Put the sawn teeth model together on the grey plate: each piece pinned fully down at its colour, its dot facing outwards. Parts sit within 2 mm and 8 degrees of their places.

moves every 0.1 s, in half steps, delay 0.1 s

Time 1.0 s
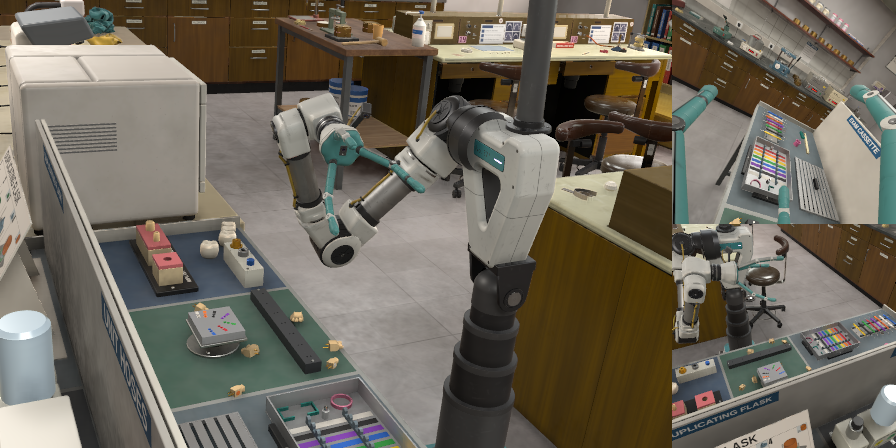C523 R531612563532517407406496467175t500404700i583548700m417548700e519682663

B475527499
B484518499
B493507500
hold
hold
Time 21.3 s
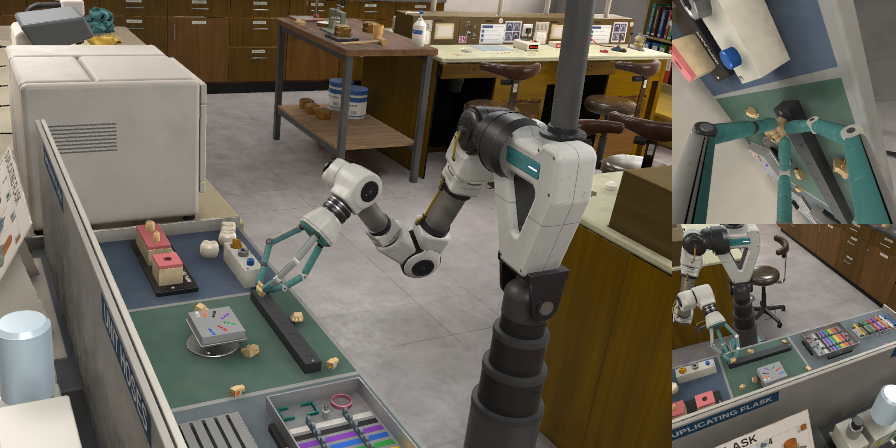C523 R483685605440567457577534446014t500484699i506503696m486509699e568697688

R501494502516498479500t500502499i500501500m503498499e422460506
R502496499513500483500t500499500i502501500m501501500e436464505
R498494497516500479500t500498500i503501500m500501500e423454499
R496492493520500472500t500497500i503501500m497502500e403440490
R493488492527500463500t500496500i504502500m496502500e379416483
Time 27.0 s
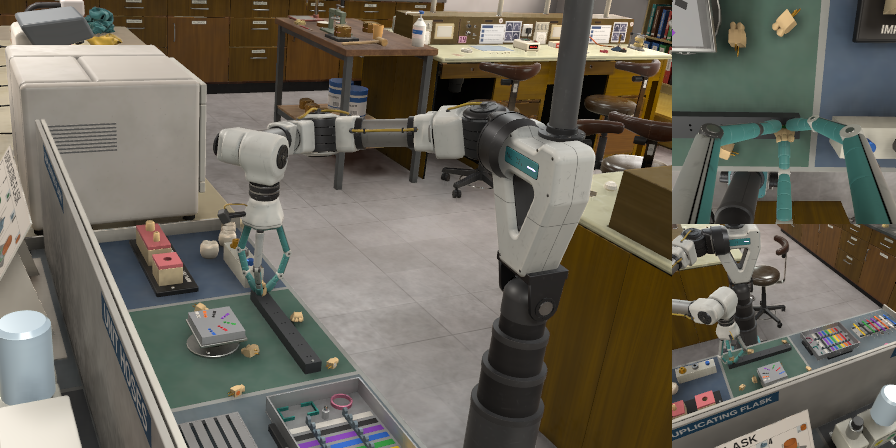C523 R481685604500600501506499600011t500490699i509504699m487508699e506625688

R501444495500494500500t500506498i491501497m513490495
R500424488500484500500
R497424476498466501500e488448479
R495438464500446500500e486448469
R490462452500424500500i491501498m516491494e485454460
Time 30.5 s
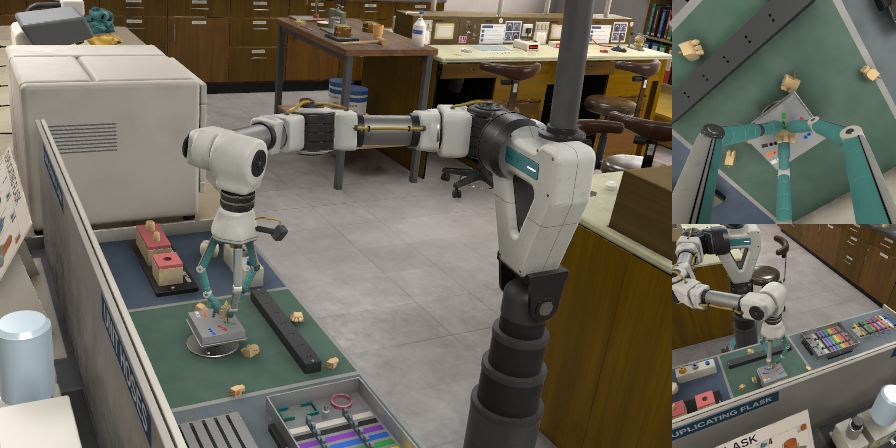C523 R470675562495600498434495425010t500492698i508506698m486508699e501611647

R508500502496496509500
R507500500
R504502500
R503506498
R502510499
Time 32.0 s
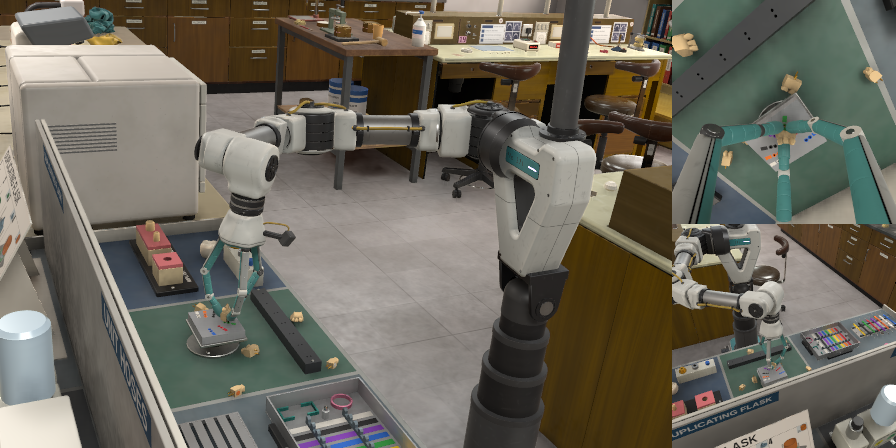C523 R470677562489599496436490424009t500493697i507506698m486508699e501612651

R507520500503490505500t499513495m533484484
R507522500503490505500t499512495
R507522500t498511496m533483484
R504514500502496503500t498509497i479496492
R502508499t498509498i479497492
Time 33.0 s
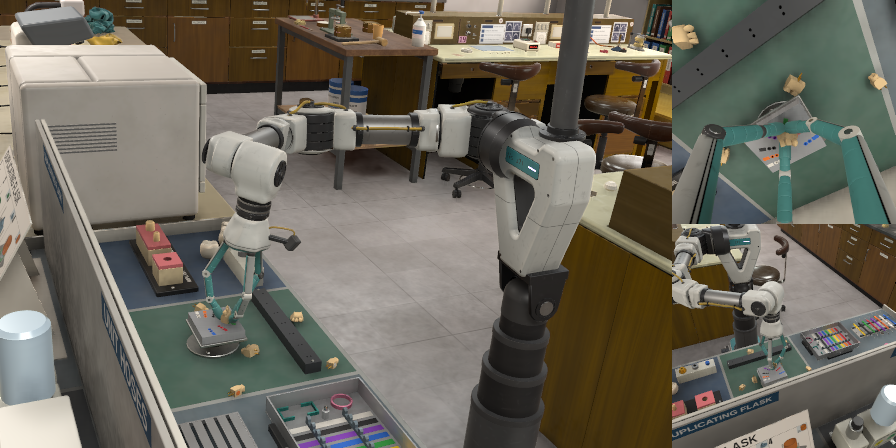C523 R471678562485599496441488420008t500495697i506504698m485510699e501612651

R502494499t500499500i502502500m499501500
R500488500500502496500t500498500m499501500
R500482500502504492500i501502500
R499470498502508485500
R498460497506510478500t500495503i504502502m502497500
R498460497506508478500t500497504m504496500
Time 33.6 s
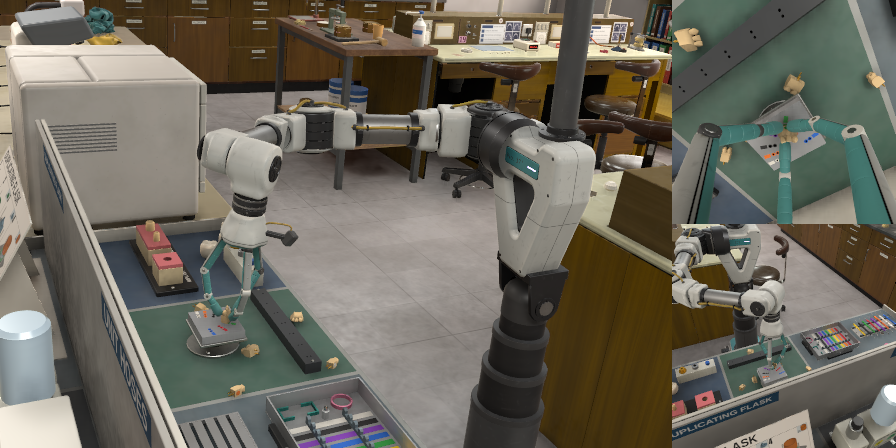C523 R471676562489599497439491421014t500492696i509506698m482512700e501611650

R496468498504506484500t500498503
R494482497503504489500t500503501i501500500m504497500
R492492498t500506500m505497500
R494498497t500506500
R496500498t500506500m505497500
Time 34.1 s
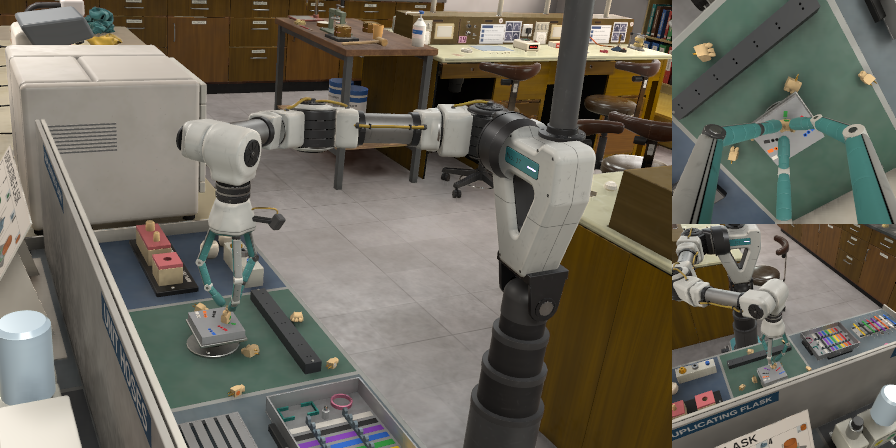C523 R470671562501600500435500424012t500491700i512507699m488507700e502609644

R499500498m505497500
R499502498m505497500
R502506499m505497500
R502512499t500503499i499499500m503499499
R503520498t500509496i491495497m510494495
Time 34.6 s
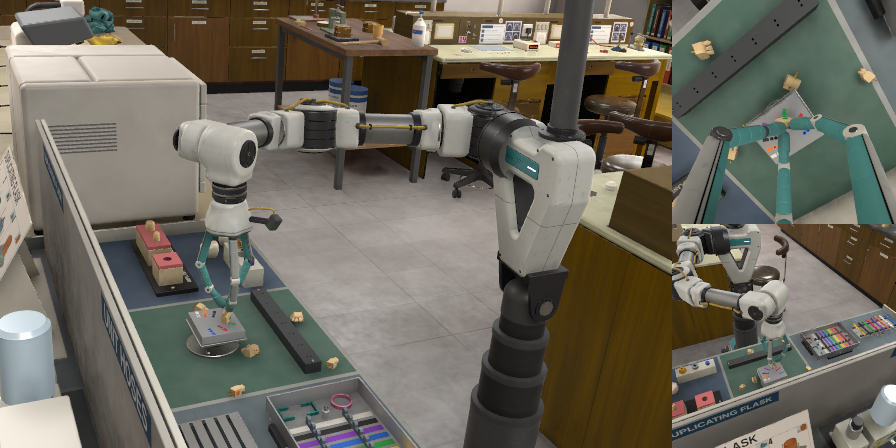C523 R469671562501600500435501424005t500496700i512507699m493504700e502609644

R503524498
R505530497
R507534496t500507498
R507532496
R505530497
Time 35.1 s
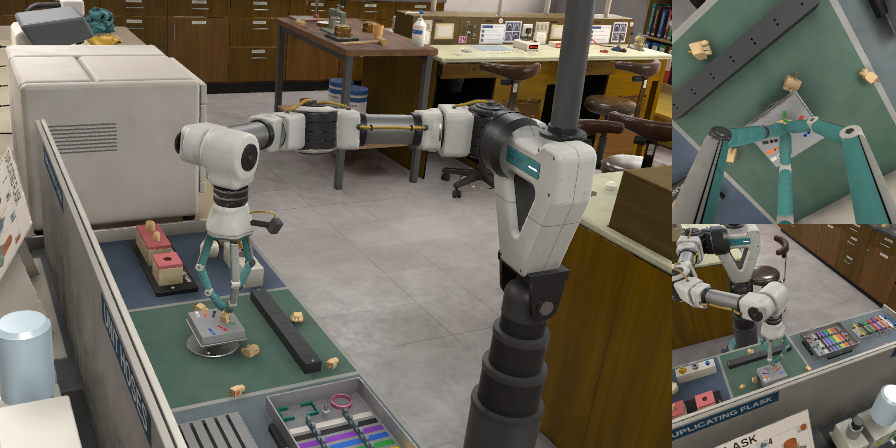C523 R470673562500600500435500424001t500498699i507505698m492507699e502610644

hold
R504522500t500509497i495497498m513489495
Rt500510497i494496498m515488495
Rt500511496i493496497m517488494
R502520499t500512495i492495496m518487493
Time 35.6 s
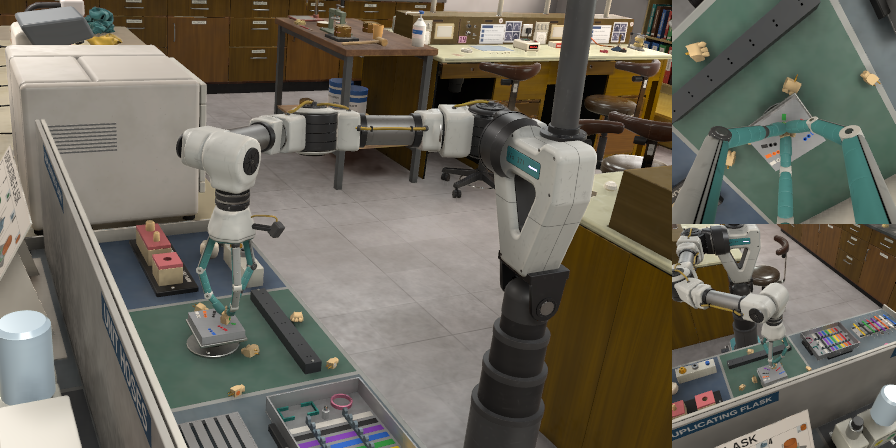C523 R470674561500600500435500424003t500497699i506504698m490509700e502611644

Rt500513495i491494495m520486492
R500516500t500514494i490494495m521485491
R496510500t500516494i489493495m522484491
R494504501t500517494i488492495m523484490
R494494501t500518493i487492494m525483489
R499486505t500510496i493496497m513492495
R509480511499498503500t500501499i500501500m499501500
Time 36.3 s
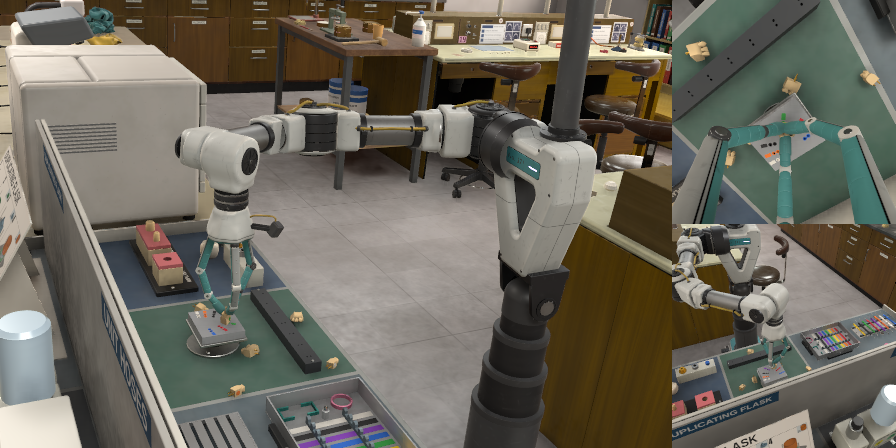C523 R470674561501600500435501424001t500496700i505502697m491507700e502611643

R525478522t500499499i501501500
R547482537498496504500t500498500i501501500m495503501
R570488556496494505500t500497500i502501499
R594494572495492508500t500496500i502502500m496502500
R608498585495490508500t500488500i509505501m493503499
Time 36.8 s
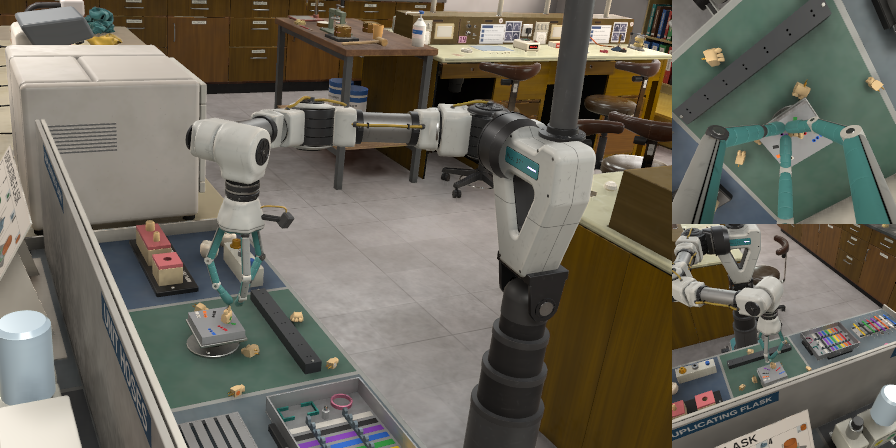C523 R475671566499600499436498423006t500495699i507505697m489509700e501610652

R617498591495490508500t500485500i513507502m490504499
R612504587497490506500t500488501m493502500
R600514578498492504500i505502502m498500501
R580534560498494504500m501499500
R558556543m501499500
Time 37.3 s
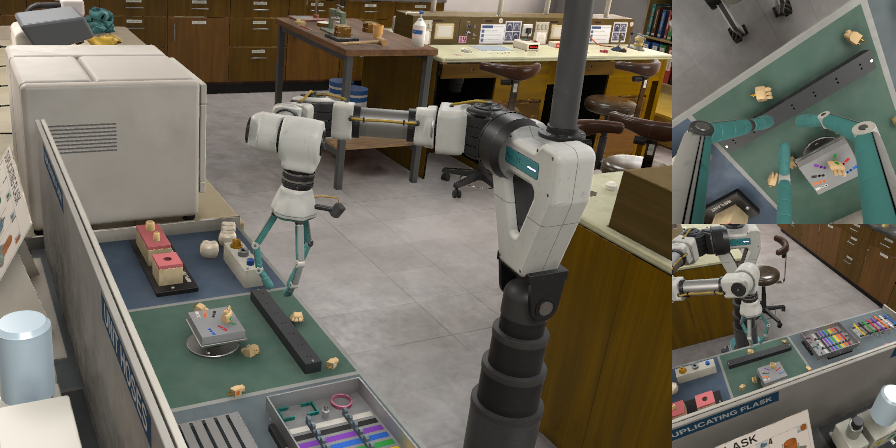C523 R495671583493600495442491419033t500478700i520512699m479513700e502612675

R538566524
R519558512500498500500
R511542503
hold
hold
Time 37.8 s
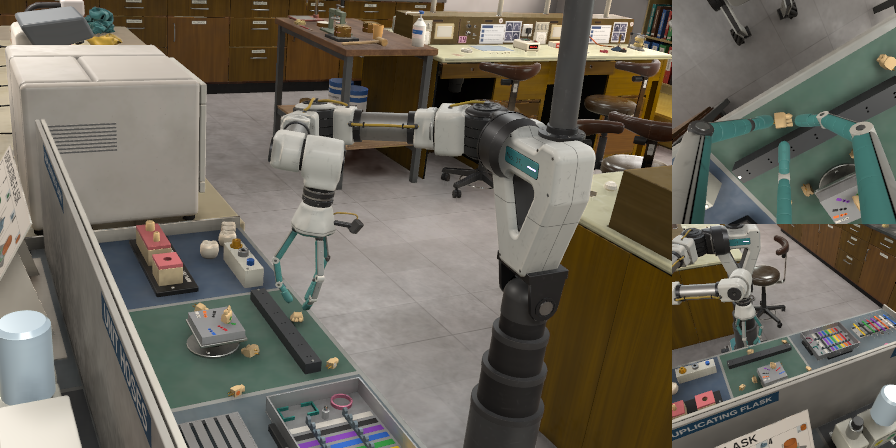C523 R502682589492599494444490418032t500478700i520511700m480512700e503618681

hold
hold
R503498498502496503500t500499500i501501500m499500500
R506498499505492509500
R510500497507486517500
R512500497509482523500
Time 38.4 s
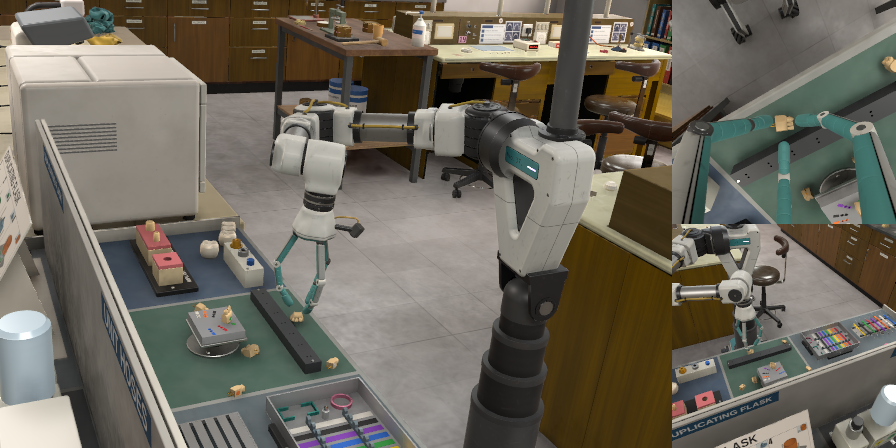C523 R503684589491599494445490417033t500477700i520511700m480512700e503618681

R512504497509480520500
R510506497507484517500
R503514498506490510500
R499522498
R497528499
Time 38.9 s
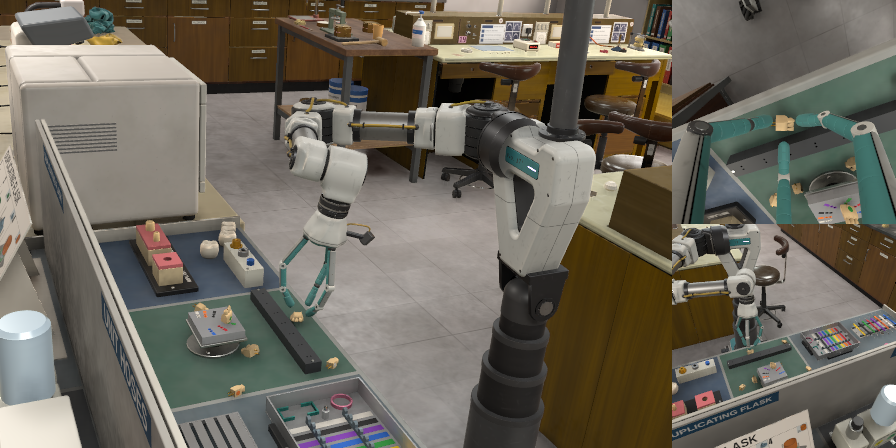C523 R503685589479598498456489411034t500477700i521512700m480512700e502616677

R496528498
R497524499
R499516498
hold
R502504499
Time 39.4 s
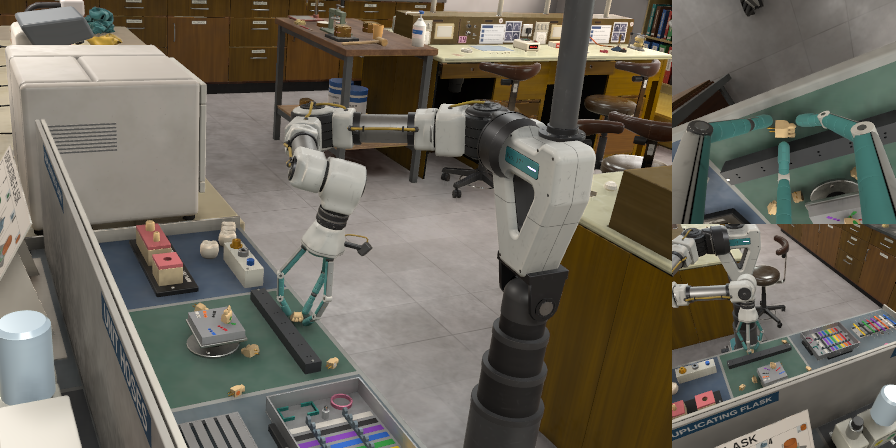C523 R502690589478598498457489410034t500477700i521512700m480512700e503619677

hold
Rt500506500i495497500m505497500
Rt500512500i490494500m510494500
Rt500512500i490494500m511494500
Rt500501499i499499499m502499499
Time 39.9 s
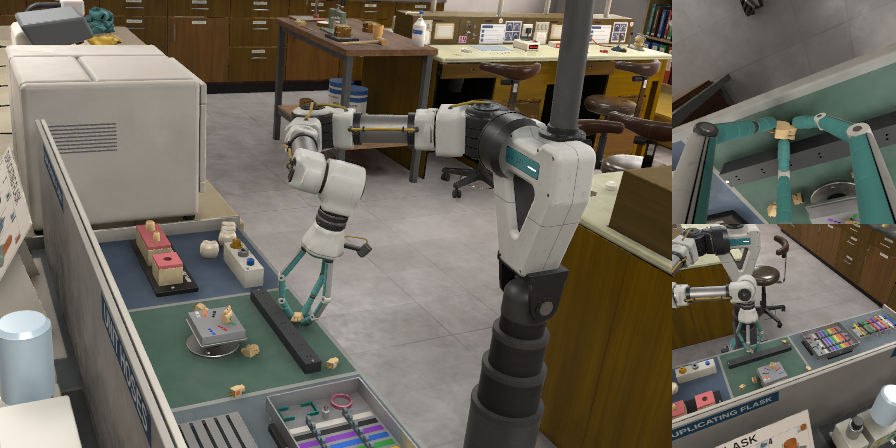C523 R502690589478598498457489410024t500483700i516510700m484509700e503619677

Rt500502497i496497497m506497496
Rt500503497i494497496m508495495
Rt500506499i492496498m509494497
Ri493498498m508495498
Rt500504499i495499499m507496498
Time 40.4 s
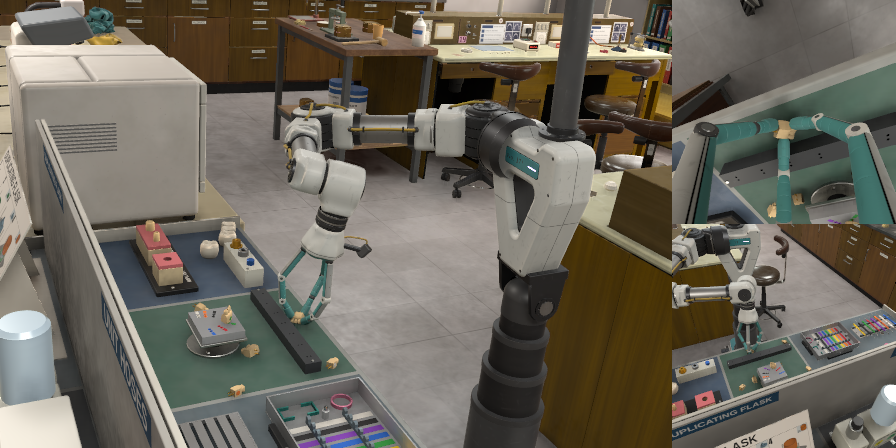C523 R502691589478598498457489411017t500486698i513507698m486508699e503619677

Ri494499499m508495498
Rt500503499i495499499m507495498
hold
R502498499
R502492499
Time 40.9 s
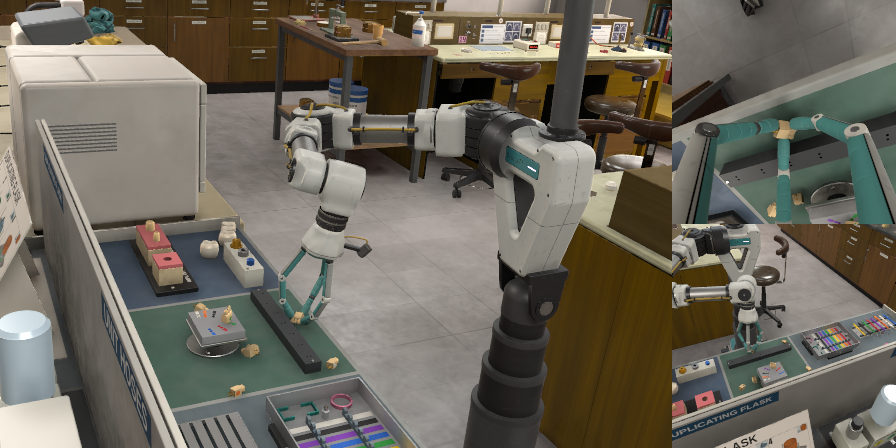C523 R502691589478598498457489410018t500486699i513507699m485508699e503619677

R502484499
R501468497497508499500
R501456495496518498500
R499456491492536495500
R497464488489556493500
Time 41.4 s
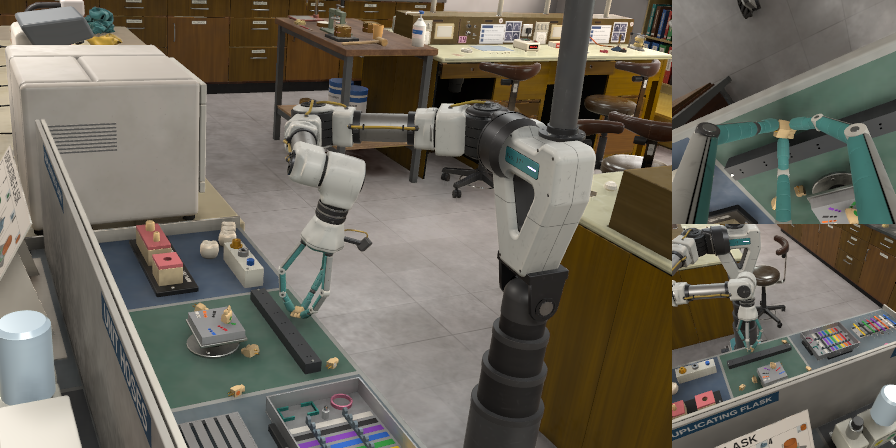C523 R502686589479598498452488413017t500486699i513507699m485507699e502617677

R494476482486580488500
R492486482484600484500
R489492478483614482500
R489498478483620482500t500504499i493499498m509496497
R491498477485624483500t500505499i492499498m510495497
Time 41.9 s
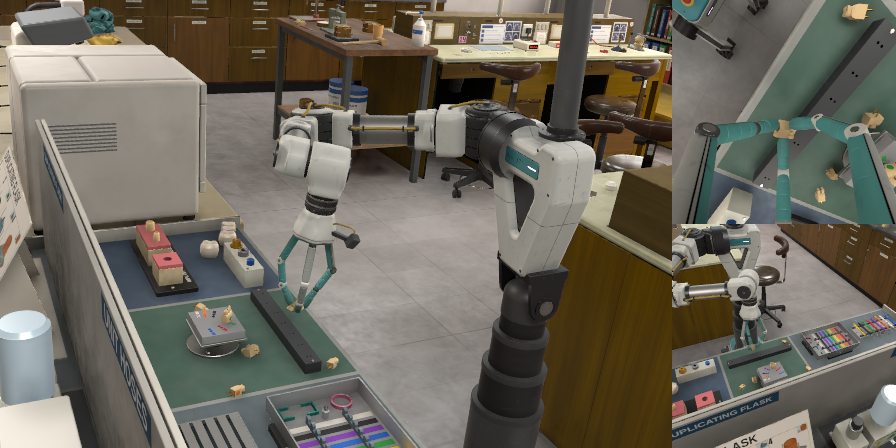C523 R501682585487599499410488457017t500486699i513507699m485507699e502619675

R491498477490626483500t500505498i491498497m511495496
R490498476492626482500m511494496
R490498476496626481500
R490498476499628482500t500504499m512494496
R490498476501628483500
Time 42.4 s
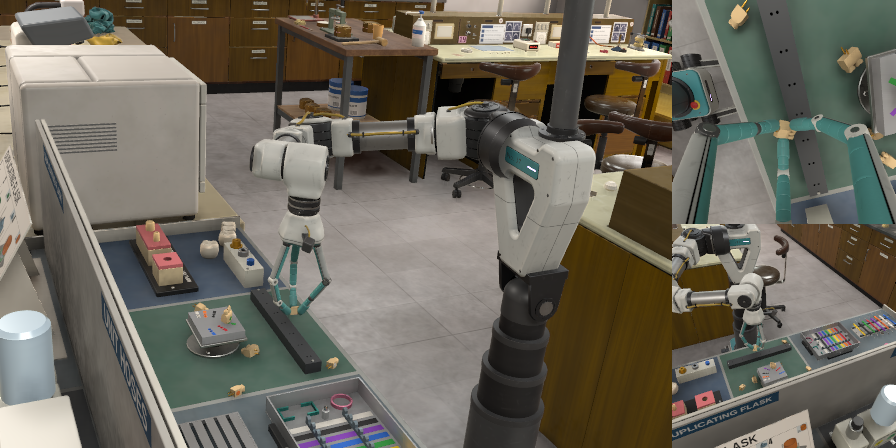C523 R499682581499600498409500541016t500487698i512508698m485507699e502623670

R490498476503628482500
R490498476506626483500
R489500478510626482500
R490498476515626482500
R490498476517624481500e498496473
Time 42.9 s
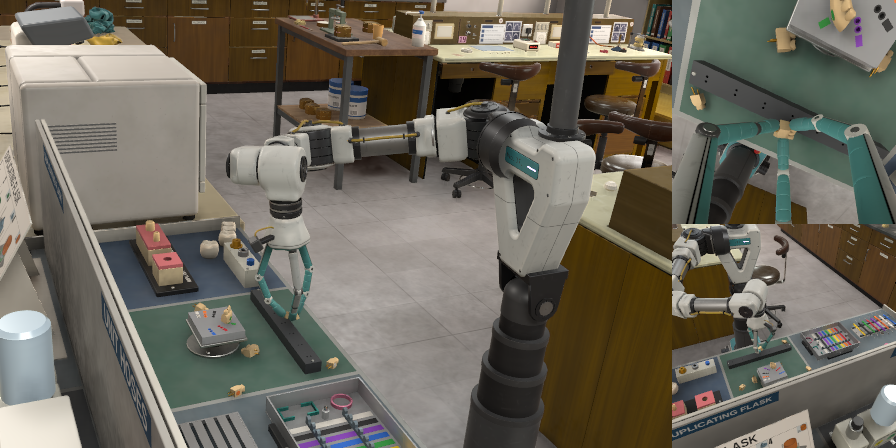C523 R497683576510599498474505596016t500487698i512508698m486507699e502626665

R491498477518620483500e497492476
R491498480517608485500i492497498m513495495
R493498483516590488500
R495498487514566492500
R499500491510546494500t500501500i495499498m509497497
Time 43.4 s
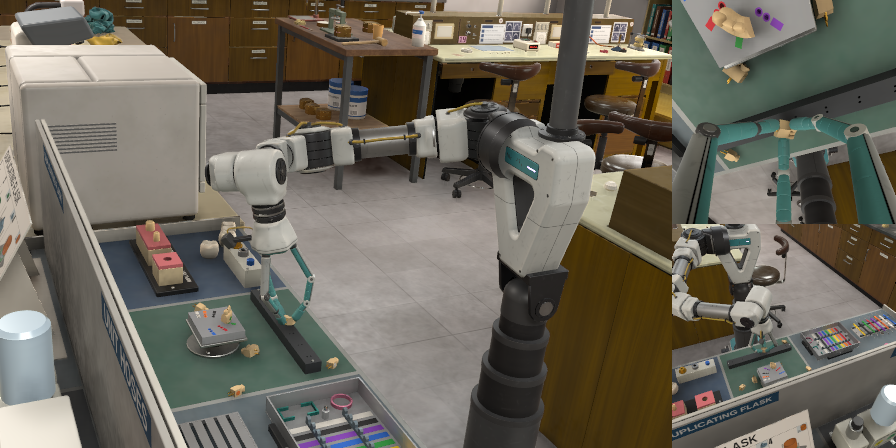C523 R496683572520598498547492588016t500487698i513507699m486508699e502626660

R501506495
R501514497m509496497
R502516499502504499500
R503512498i496500499m507497498
Rt500501500i499500500m502499499
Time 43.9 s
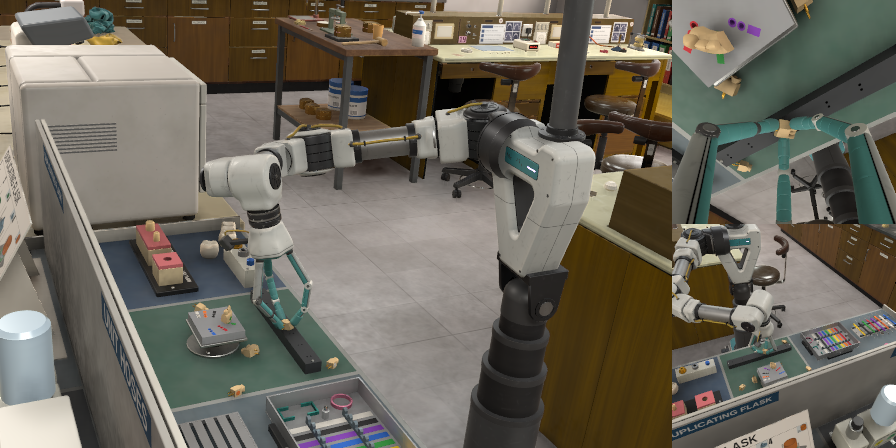C523 R495685572522597498559488580017t500487699i513507698m486508699e502627658

Rt500499500i501500500m499500500
Rt500498500i501501500m499501500
Rt500497500i502501500m499501500
Rt500497500i502502500m498501500
Rt500493500i505504500m495503500
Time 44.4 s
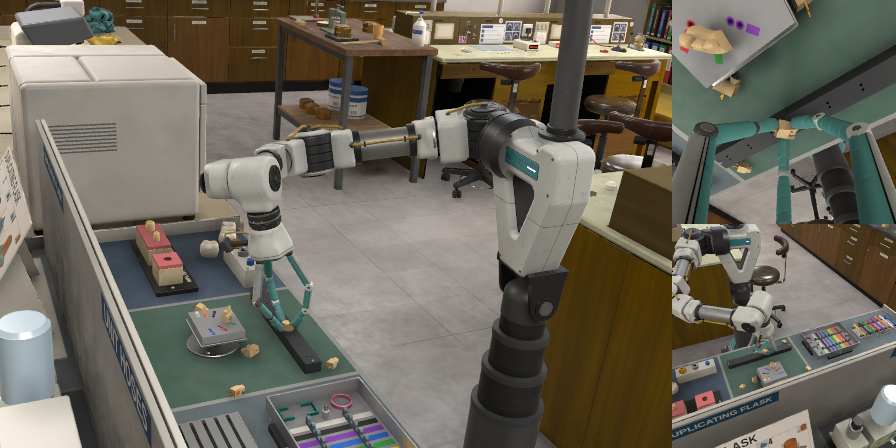C523 R495685571523597498559487580021t500484699i515508699m484509699e502627658

Rt500493500
Rt500495501i504503501
Ri503502501
Ri501501501
hold
Ri501501501
Ri502501501
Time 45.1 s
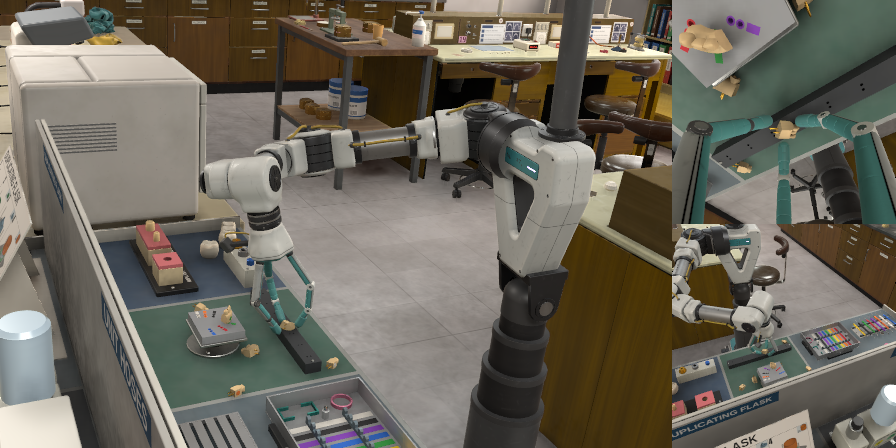C523 R496685571523597498559488580033t500477700i520512699m480512699e502627658

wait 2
R504486502495500503500t500502500i499499500m501499500
R505474504490498506500t500506498i493496498m507496498
R508462509478496513500t500509497i489493496m510494497
R511458514467494519500t500499500i501500500m500501501
R514470520453492530500
R517484525444492538500
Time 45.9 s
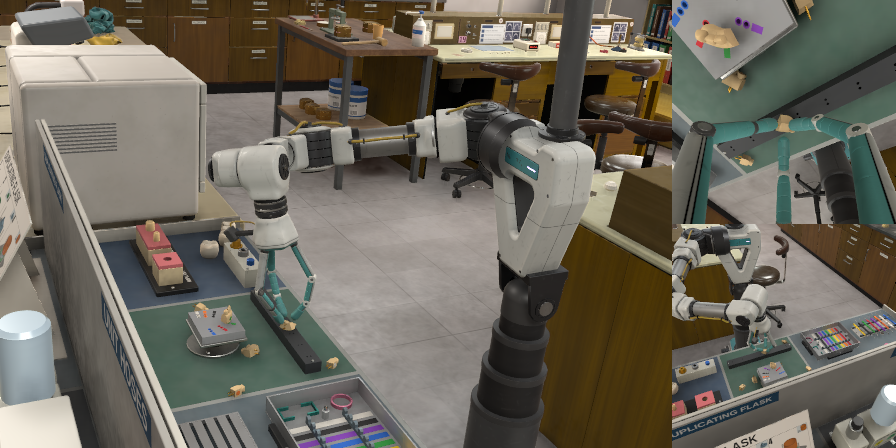C523 R496682572518598492559496581017t500484697i512507697m487507697e502627665

R521494527439490546500
R523500528436490549500m499500500
R523502528437490554500
R524504525439492555500
R522502522446494550500
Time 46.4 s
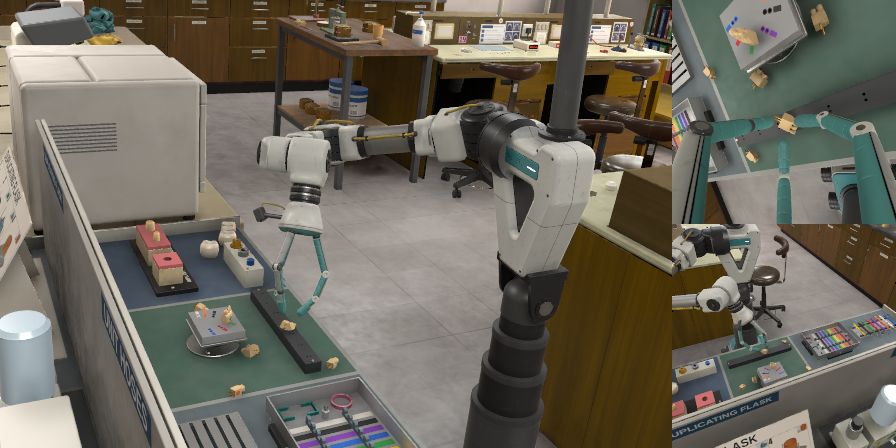C523 R497679575490587451546548575031t500478699i519510699m481511700e511634697

R519502517455494543500
R516502511468496533500
R513502506478498522500
hold
hold
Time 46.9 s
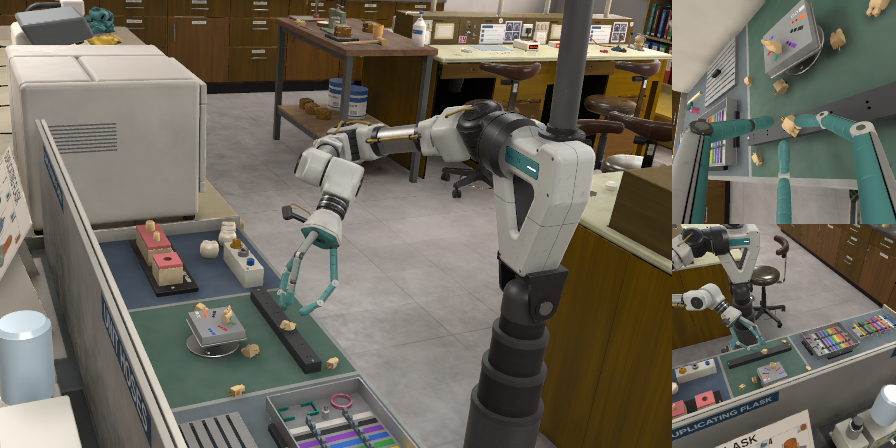C523 R498678577471564429527576559031t500478699i519510699m481511700e525639717

hold
R502498499
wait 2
R501500497
R500506493
R500514488
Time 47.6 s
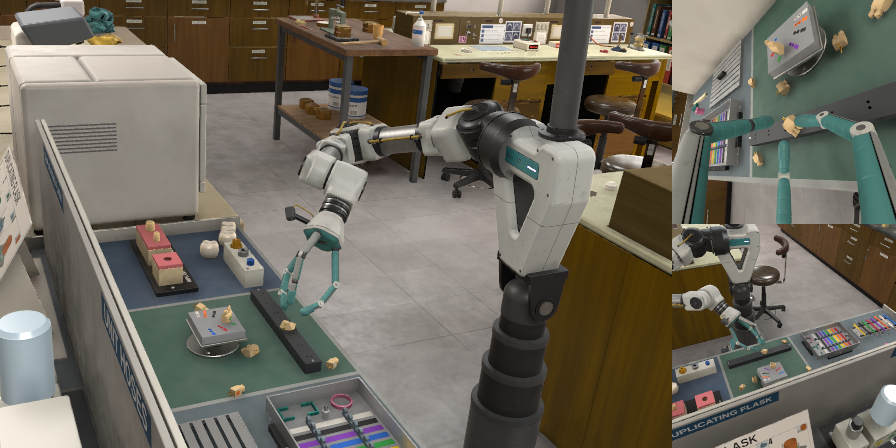C523 R499678577469561427524579556031t500478699i519510699m481511700e526639718

R499520482499502503500
R498524480
R497524479
R497520483500502500500
R499514487
